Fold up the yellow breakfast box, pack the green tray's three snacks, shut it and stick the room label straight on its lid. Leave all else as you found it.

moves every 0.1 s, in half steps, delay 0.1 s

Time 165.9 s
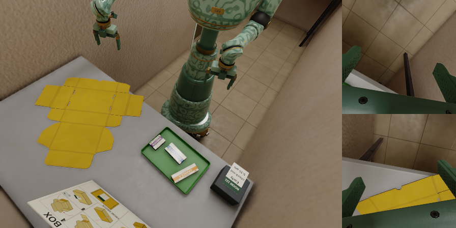C556 R429683478499600500597501475110e466601534 L576678412500600501597500475110e621622468

hold
L496496499
L478484493498504506500e497498488
L446462481494510511500e494494469
L414436473492516517500e485488448
L387412475491522521500e479480430
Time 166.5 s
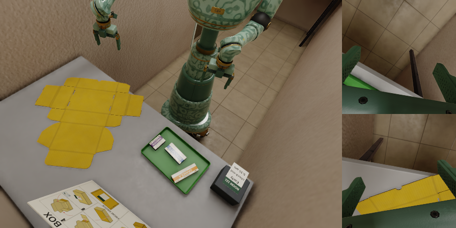C556 R429683478499600500597501475110e466601534 L571675410496600499596503472110e620622465

L376394483490530523500e477472416
L376384499490536520500e476462405
L387384518492540514500e474450398
L407394534492542507500e474438398
L433410544494542498500e477430403
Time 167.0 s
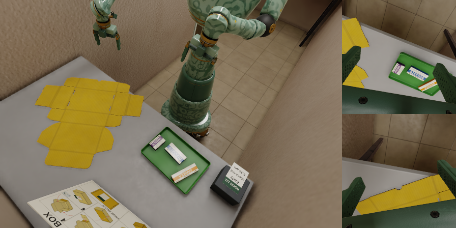C556 R429683478499600500597501475110e466601534 L540648408479598493583515446110e614613443

L461430546493540489500e479424410
L488450541494534482500e484424421
L510466533493528479500e488426432
L521478522495520478500e492434445
L527486511496514479500e495446461
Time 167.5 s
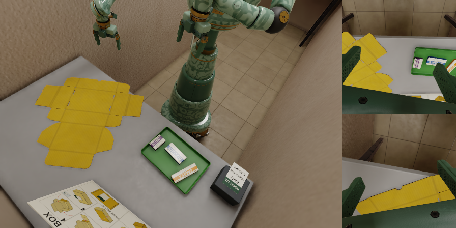C556 R429683478499600500597501475110e466601534 L532631419489599492560500420110e609594421

L522492505497508485500e495460473
L513496503499504492500
L506500502
hold
hold
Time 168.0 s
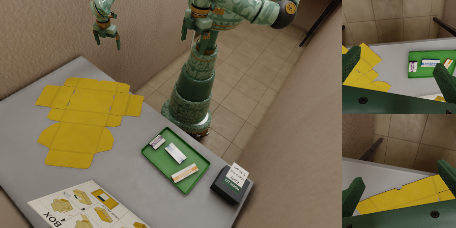C556 R429683478499600500597501475110e466601534 L536629420497599490556493417110e608586415

hold
R502498497
R511500486500500497500
R524500466497500495500
R537500443495500491500
R549498422494498488500
R562494401494498485500e499518440
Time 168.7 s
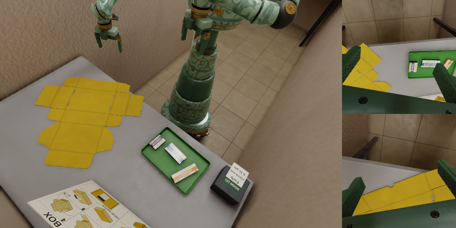C556 R434684471503600498597497475110e466603531 L536629420497600490556493417110e608586415

R573486385494496485500e497516429
R582474371492494484500e497514416
R588460363492492484500e499510408
R593446357493488487500e498502399
R591432358495486491500e499494392
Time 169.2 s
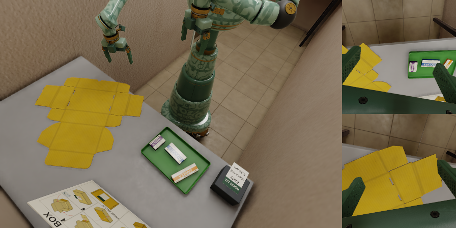C556 R453679441517598493596482480110e466607511 L535629420497600490556493417110e608586415

R589420361495484493500e500484388
R580410372495484496500e500472390
R574404383496482502500e502462394
R566400397497484508500e501454399
R558398411497484510500e502448407
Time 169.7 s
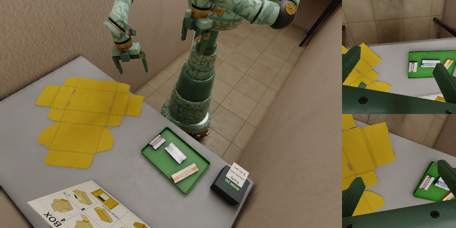C556 R475659406522597493597478494110e466601482 L536629420497600490556493417110e608586415

R545402423496486512500e503444418
R535410436496488515500e505442430
R527420450496492515500e503446441
R520432462497494513500e503454454
R512444471499494512500e503460464
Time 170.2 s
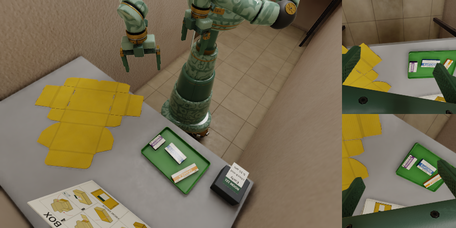C556 R486637388512599492599488505110e467587461 L536629420497600490556494417110e608586415

R508460481498496509500e504472475
R506476489498498506500e503484487
Re501494496
R500498500
hold
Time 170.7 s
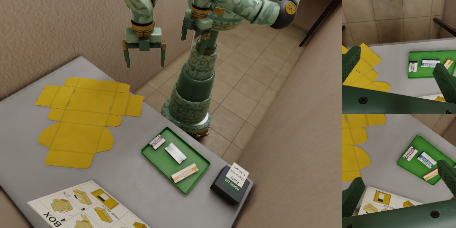C556 R489626382504600491600496509110e468581456 L536629420497600490556494417110e608586415

hold
hold
B501500499
B503500496
B505499493
B508499490
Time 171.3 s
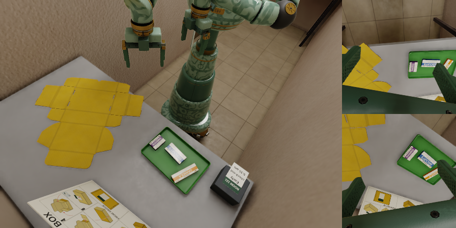C556 R488626382504599491600496508110e467581456 L535629419497600490556494417110e608586415

B510498488
B513498484
B515498482
B517498479
B518497477
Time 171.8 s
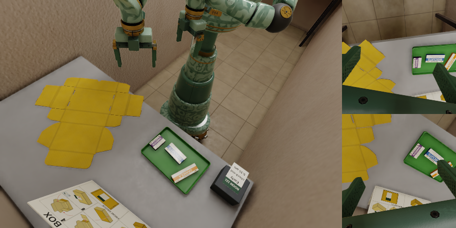C556 R480626381504599491600496503110e463581456 L529629416497600491551493414110e601586408

B520496474
B522496472
B524496470
B526496469
B527496468
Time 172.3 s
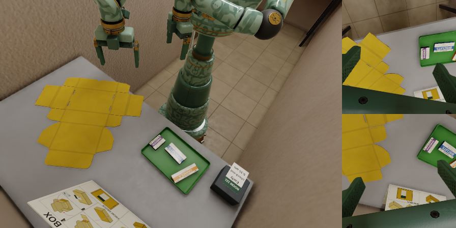C556 R464626381503599490600496494110e455581456 L516629411496600491543493410110e587586396

B528496466
B528495465
B529495464
B529495463
B530495462
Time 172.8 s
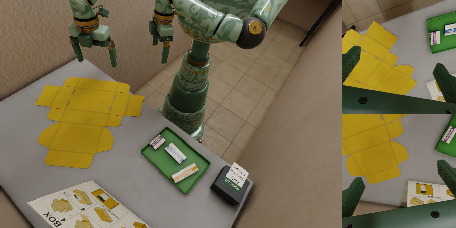C556 R445626382502599490598496482110e444581458 L500629405495600492531494405110e568586381

B530495463
B530495464
B529495464
R502498501 B528495464
B528495465
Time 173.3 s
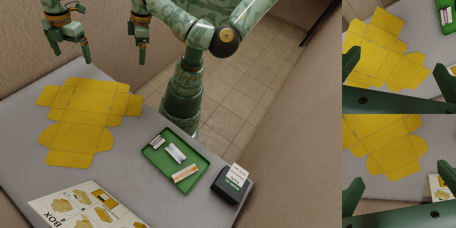C556 R423626386501599490595496468110e433581462 L481629402494600492518494402110e546586369

L502498501 B527495466
B526496468
B525496469
B523496471
B522496473
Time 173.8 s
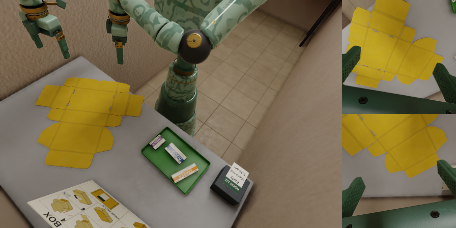C556 R406626392499599490591496458110e423581466 L465629401493600493507494400110e524586360

B520497475
B518497478
B516498480
B514498482
B512498485
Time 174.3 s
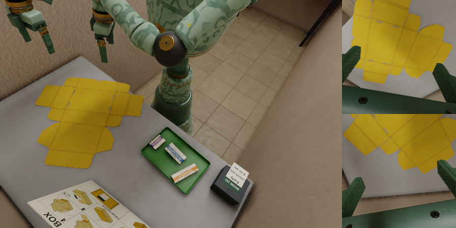C556 R391626398498599490586496449110e417581471 L451629402492600494497494400110e508586356

B509498489
B507499491
B505500494
hold
hold
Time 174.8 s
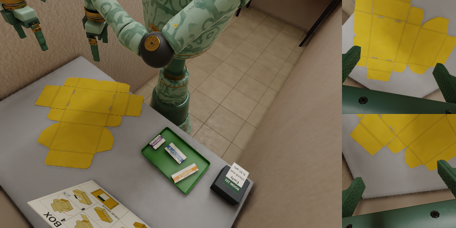C556 R386626402498599490584496446110e414581473 L446629403492600494493494400110e500586354

hold
hold
hold
hold
hold
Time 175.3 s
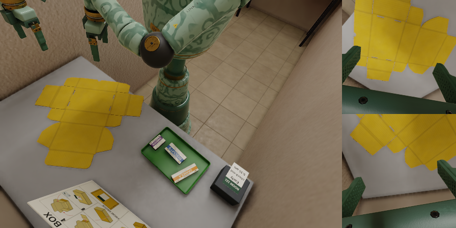C556 R386626402498599490584496446110e414581472 L446629402492600494493494400110e500586354

hold
hold
R502502501 L502502501
R500510500e496506502 L500510500e493492489
R500520500e495514503 L500520500e488492483
R500530500e495524503 L500530500e488502483
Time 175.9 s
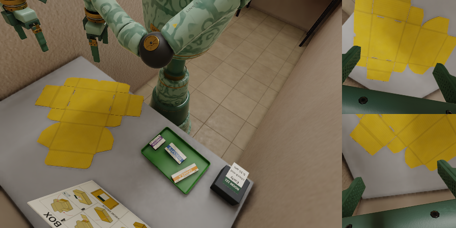C556 R386628402498599490584496446110e414581473 L446631402492599494493493400110e500585354

R500538500e495532503 L500538500e490512487
R502546501e496538502 L501546498e491520488
R502554501e498542503 L501552498e495526491
R502550501e496540502 L500548500e493528492
R500542500e496540502 L502542501e492528494
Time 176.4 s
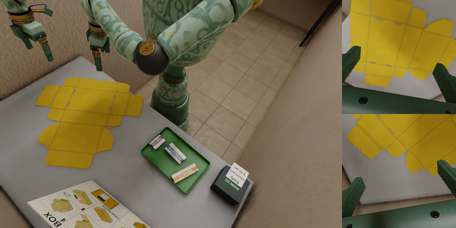C556 R386640402498599490584496446110e413590473 L446643402492600494493493400110e497589351

R500538500e494540501 L502540501e492528494
R500540500e494540501 L500542500e492530494
R502544501e494540501 L500542500e492532494
R502542501e494540501 L502540501e492530494
R500542500e494540501 L502542501e492532494
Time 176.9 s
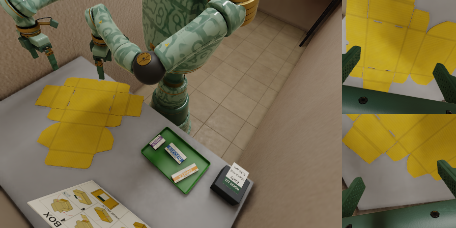C556 R386651402498599490584496446110e412600474 L446654402492600494493493400110e495597349

R500544500e494542501 L500544500e492534494
R503542500e494542501 L500542500e492534494
R503542500e493542502 L502542501e492532494
R500544500e493542502 L502544501e492532494
R500542500e493540502 L500542500e492532494
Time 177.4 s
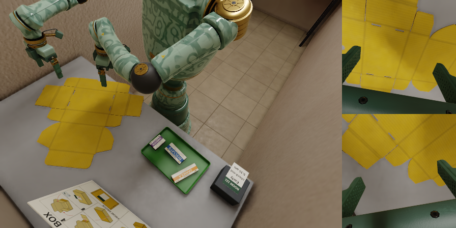C556 R386663402498599490584496446110e410611474 L446666402492600494493493400110e493605348

R500540500e493540502 L500540500e492532494
R502540501e493540502 L500540500e492532494
R502540501e492538501 L502540501e491530493
R500540500e492538501 L502540501e489530494
R500542500e492540501 L500540500e489530494
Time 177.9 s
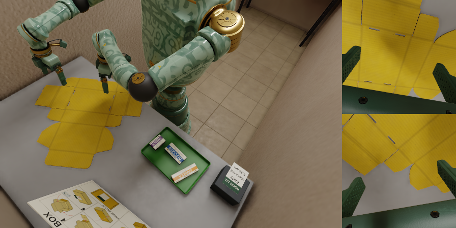C556 R386673402498599490584496446110e408622475 L446676402492600494493493400110e491614346

R500540500e490538503 L500540500e489530494
R500538500e490538503 L502540501e488526493
R502538501e490538503 L502540501e488526493
R502536501e489536504 L500536500e488522493
R502530501e486530504 L500528500e485516493
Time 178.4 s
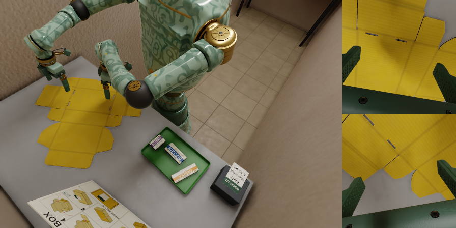C556 R386684402498599490584496446110e406632476 L446687402492600494493494400110e488621345

R500518500e488520503 L502518501e487506494
R502508501e492508501 L502510501e490494497
Re497498500 Le496490499
L502500501
hold
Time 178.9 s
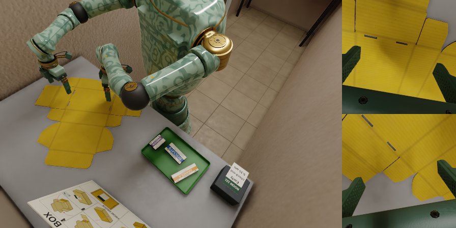C556 R386687402498599490584496446110e403636477 L446691402492600494493493400110e485622344

hold
R500506500 L500508500501500498500
R500532500504500495500 L502544501506500492500
R503560500506500492500 L504578501511500486500
R503578500509500489500 L504564501510500487500
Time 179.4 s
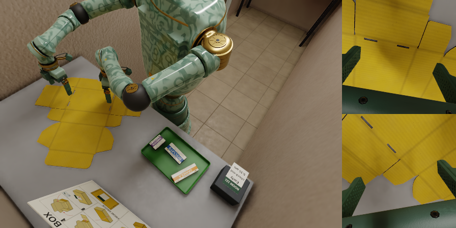C556 R386692402500600492584495446110e404637476 L446697403496600497493497400110e485625344

R502574501507500491500 L502526501
R502546501505500494500
hold
hold
hold
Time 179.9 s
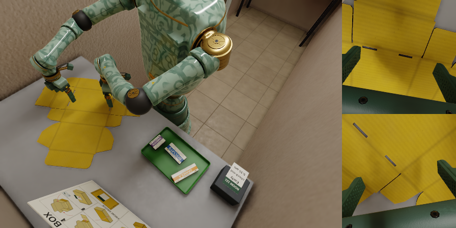C556 R386704402506600496584493445110e407643471 L446703403500600500493500400110e487631345

L477536484500502516500
L454572471502502530500
L454582468504502531500
L465568477501502524500
L480550490502502514500
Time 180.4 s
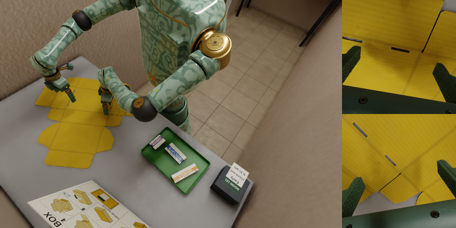C556 R386704402506600496583493445110e407643471 L438716398483599502492500400110e492640344

L491538495
L497520498
L500508500499500502500
hold
hold
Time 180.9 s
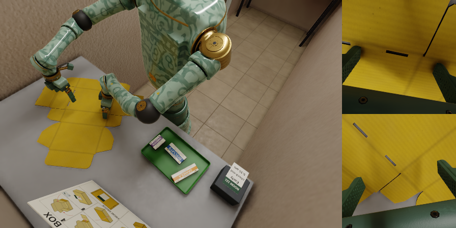C556 R386704402506600496583493445110e407642471 L436721397479598502491500400110e494645345

L505508478500514500500
L507508455500528500500
L508508438497534500500
L508508438498534499500
L510510436498536499500
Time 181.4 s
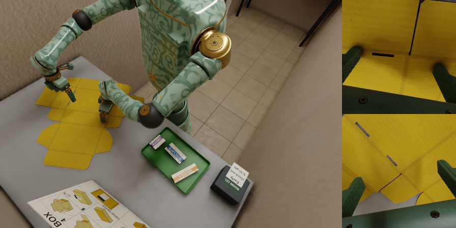C556 R386704402506600496583493445110e407643471 L437721389479598507473501404110e497643339

L510510436497536500500
L510510436498536499500
L509510441498532499500
L506510457498520499500
hold
